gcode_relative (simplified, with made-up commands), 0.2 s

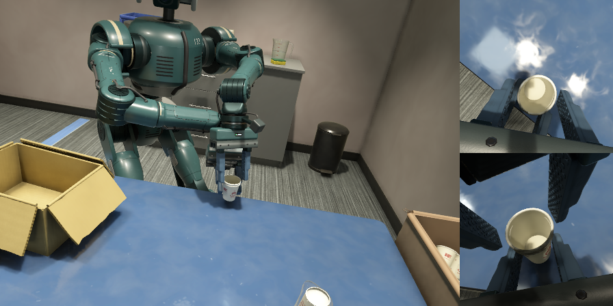R 587 -129 45, 72 -42 -56, -50 -87 1, 37. L 595 -131 86, 29 -9 -95, -28 -96 1, 54. Camera 1135 -669 511, -65 62 -43, 63 76 14

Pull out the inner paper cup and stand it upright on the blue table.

T1 G91 G1 X0.0 Y0.0 Z0.0 A0.0 B0.0 C0.0 S33.6
T2 G91 G1 X-1.2 Y0.5 Z1.7 A-0.2 B-0.2 C0.0 S51.0
